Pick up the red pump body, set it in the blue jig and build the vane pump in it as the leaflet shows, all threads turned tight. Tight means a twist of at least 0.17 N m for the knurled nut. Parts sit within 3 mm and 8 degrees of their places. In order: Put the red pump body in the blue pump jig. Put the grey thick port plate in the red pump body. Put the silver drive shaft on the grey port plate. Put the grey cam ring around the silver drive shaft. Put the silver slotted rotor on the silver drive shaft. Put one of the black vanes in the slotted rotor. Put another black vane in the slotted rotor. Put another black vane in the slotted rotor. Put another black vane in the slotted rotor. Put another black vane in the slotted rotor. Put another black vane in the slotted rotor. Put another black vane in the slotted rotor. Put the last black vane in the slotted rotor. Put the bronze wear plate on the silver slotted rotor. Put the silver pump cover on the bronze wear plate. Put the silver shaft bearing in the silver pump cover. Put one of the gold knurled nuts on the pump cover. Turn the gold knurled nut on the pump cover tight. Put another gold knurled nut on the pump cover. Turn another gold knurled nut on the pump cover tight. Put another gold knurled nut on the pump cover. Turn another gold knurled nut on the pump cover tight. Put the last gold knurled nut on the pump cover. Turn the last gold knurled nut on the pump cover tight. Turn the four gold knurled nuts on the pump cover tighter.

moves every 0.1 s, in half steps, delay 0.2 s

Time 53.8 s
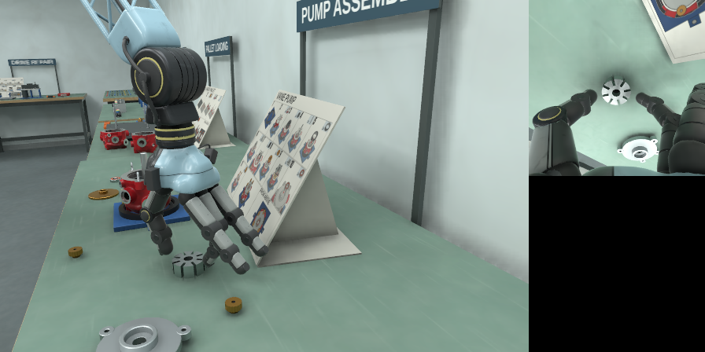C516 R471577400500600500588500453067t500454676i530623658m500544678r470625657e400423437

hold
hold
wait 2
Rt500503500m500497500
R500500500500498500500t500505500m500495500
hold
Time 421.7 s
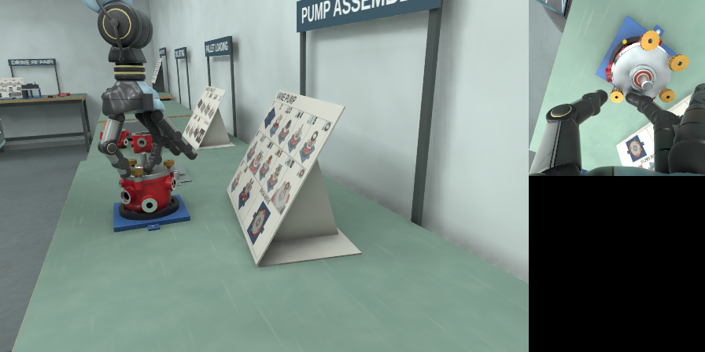C516 R436553452497600495565506576030t500472676i530625657m500526677r470623659e370391465

Rt500505500
Rt500503499m500498500
Rt500510496i500497502m500485496r500500499
Rt500519492i500494505m500471489r500497503
Rt500525488i500493506m500464483r500493505
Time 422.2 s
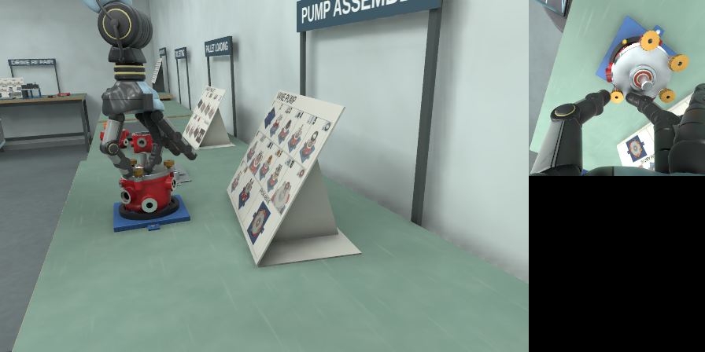C516 R436553452497600495565506576025t500477676i530625657m500526677r470622659e370391465

Ri500492506m500468484r500493505
Rt500526488i500492506m500467484r500492506
Ri500492506r500492505
Ri500492505r500492505
Ri500492505r500494504
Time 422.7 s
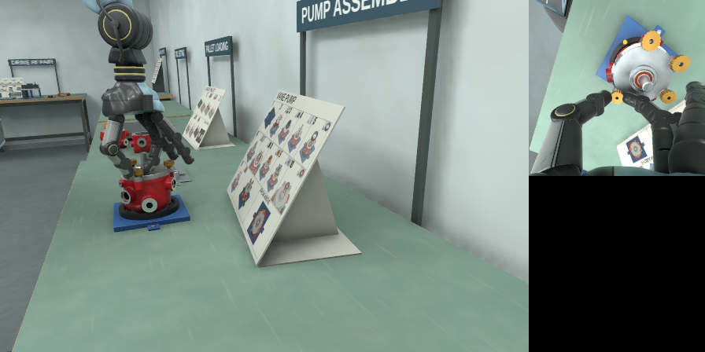C516 R436554452496600495565506576017t500479675i530615665m500519676r470613666e371391465

Rt500525489i500492505r500493504
R501500501500518500500i500492505
R501500501501548501500
R501500501501554501500r500497501
R501500501500534500500i500497501r500497501
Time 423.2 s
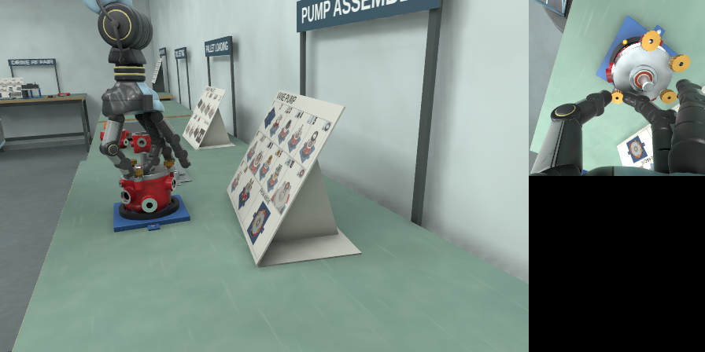C516 R436554452496600495567506574016t500480675i530603673m500519676r470602673e371391465

Ri500496502r500497501
R503500500r500496502
Ri500494503
hold
hold
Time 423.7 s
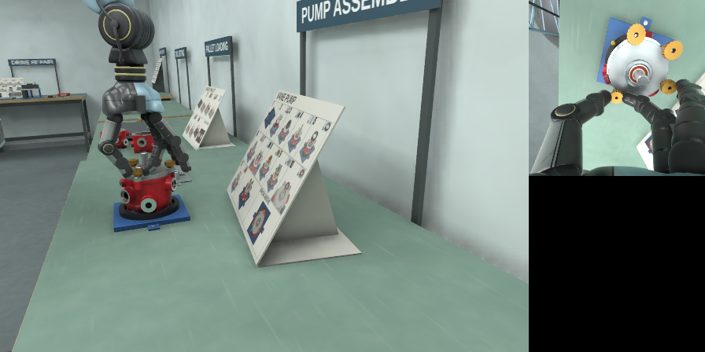C516 R436554452495600497582506556017t500479675i530604672m500519676r470597675e371392466

R501500499500534500500e505502514
R501500499500560500500
R503500500500550500500t500526488i500493503
R503500500500522500500
Ri500496501
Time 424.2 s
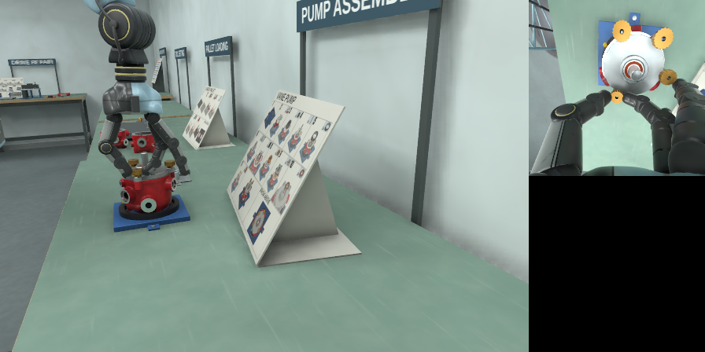C516 R436554452494600498594506534017t500479675i530599675m500519676r470595676e372392468

hold
hold
R501500504500532500500
R501500504500558500500
R501500504500548500500
R501500504500522500500
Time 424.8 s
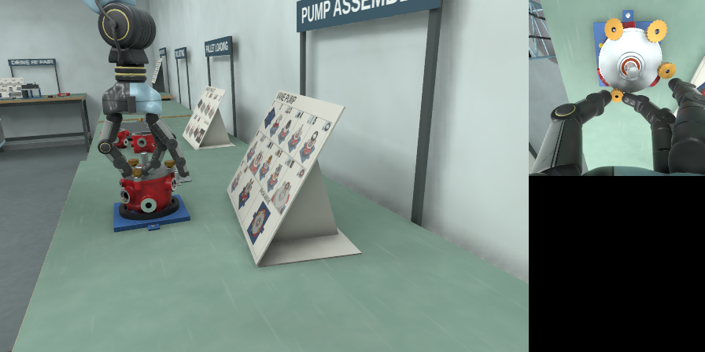C516 R436554452494600498597507524016t500479675i530594676m500518676r470595676e372392469

R503500503
hold
hold
R503500503501530499500
R501500501501556499500
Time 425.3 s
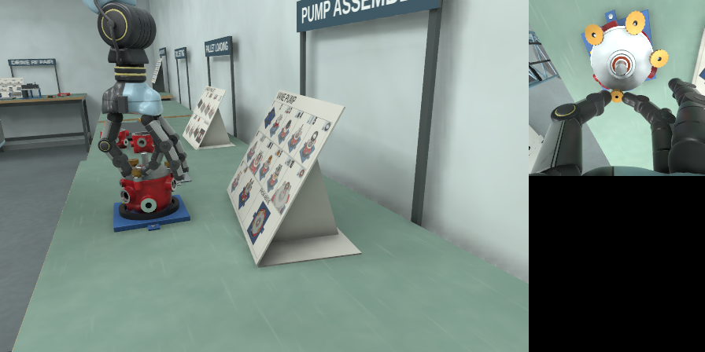C516 R436554452493600499600507503016t500479675i530594676m500518676r470595676e373392471

R501500501500548500500
R503500500500522500500
hold
hold
hold
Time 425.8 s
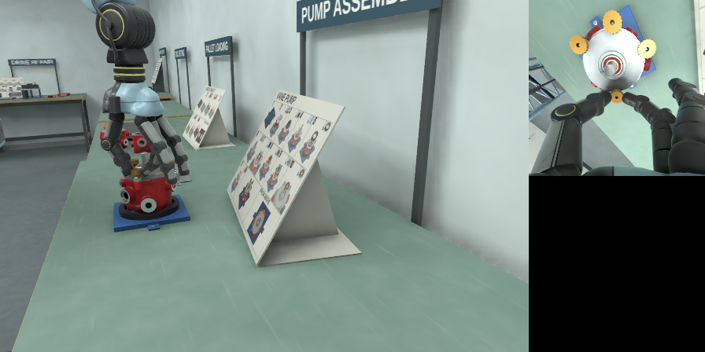C516 R436554452494600501597506476016t500479675i530594676m500518676r470595676e373393472

R503500500500526500500
R503500500500546500500
R503500500500538500500
hold
hold
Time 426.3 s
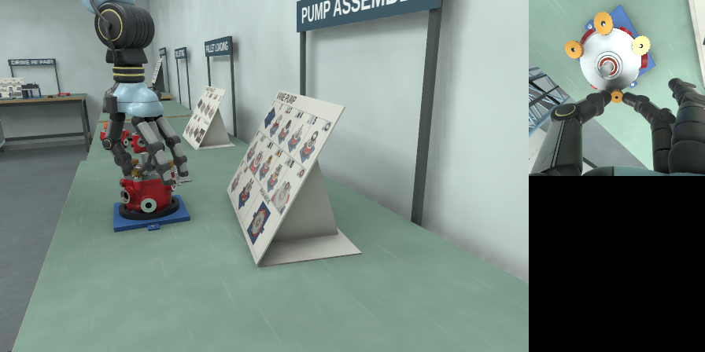C516 R436554452494600502592506462016t500479675i530594676m500519676r470595676e373393473

hold
hold
R503500500500526500500
R503500500500546500500
R504500502501538499500
hold
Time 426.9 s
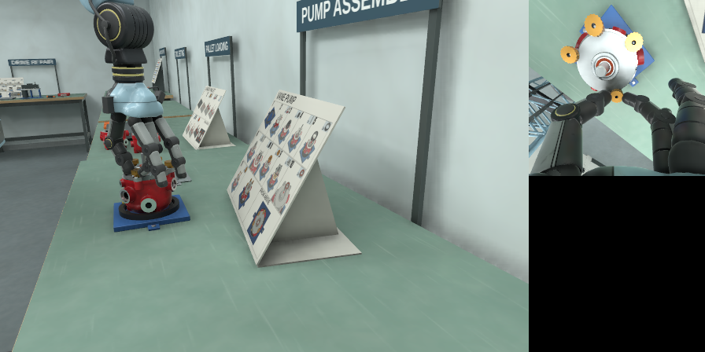C516 R435554452494600503587507452016t500479675i530594676m500518676r470595676e373393473

R505500506500504500500
R505500506500502500500
hold
hold
R505500506500500500500t500513495m500483493
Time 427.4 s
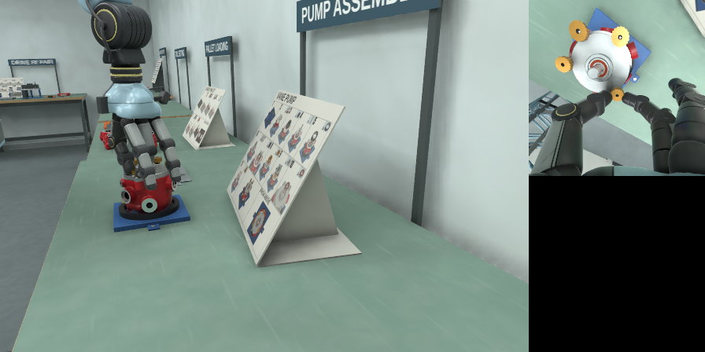C516 R435554451495600504578507438015t500480675i530594676m500518676r470595676e373393474

R505500506500498500500t500499500m500499500
R505500506500496500500m500501500
R505500506500486500500
R504500504500454500500t500500499
R503500503500418500500t500499500i500502499m500500499r500502499
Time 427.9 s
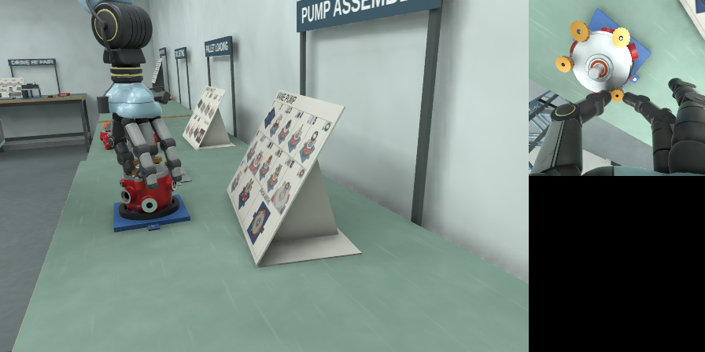C516 R435554451495600504580507440019t500478676i530594676m500520676r470595676e373393474

R501500501500398500500t500498500i500504498m500501500r500504498
R501500501500394500500t500498500
R501500501500396500500
R500500500500396500500
R499500501500396500500
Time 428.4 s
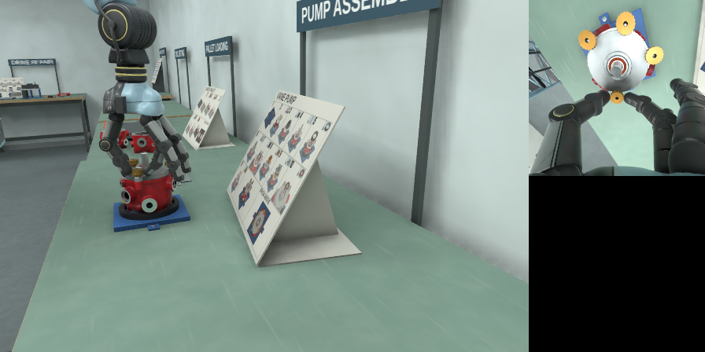C516 R436554452493600500600507503023t500476676i530597675m500522676r470598675e373392470

R499500501499402499500
R496500501499436501500i500496502
Rt500501500i500496502m500499500
R501502501500496500500
Ri500500501
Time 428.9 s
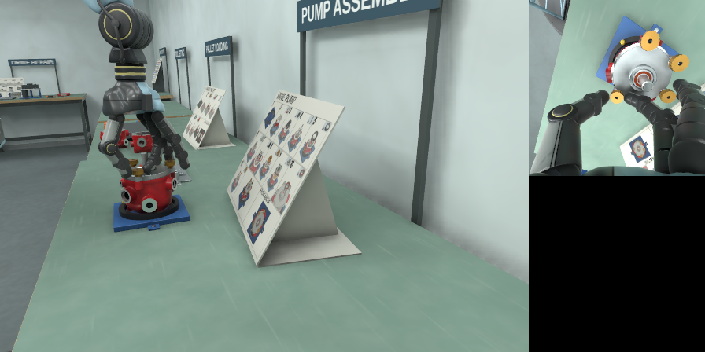C516 R436553452496600495566506575025t500475675i530599673m500523676r470599675e371391465

hold
hold
Ri500499500
hold
Rt500503500i500526482m500501502r500526482
R500500500500498500500t500504500i500527482m500499502
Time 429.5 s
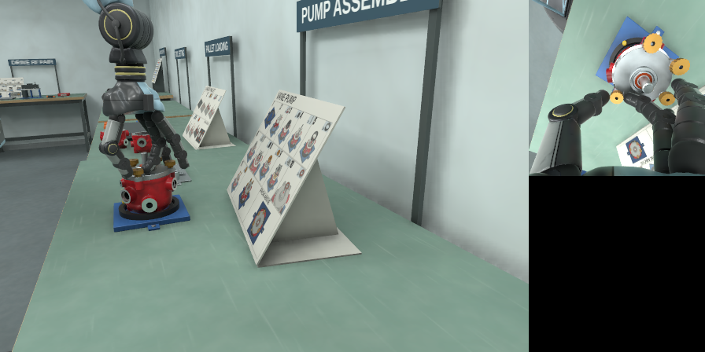C516 R436554452496600495565506576023t500475675i530598675m500522676r470599675e371391465

Rt500501501
R500502500500502500500m500501501
Rt500510496i500499501m500487495r500499501
Rt500520491i500495504m500474488r500494505
Rt500526487i500492506m500465481r500492506
